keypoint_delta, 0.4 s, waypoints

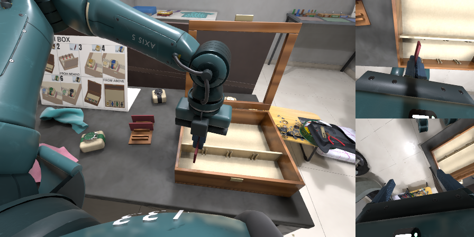R 411 74 118, 0 100 0, -91 0 43, 110. L 54 312 242, 0 100 0, 95 0 -30, 4. Base. Head 25 43. Camera 438, 0 68 73, 100 0 0

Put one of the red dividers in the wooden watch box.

R500500500 L526513490496499505503499496 B500500500
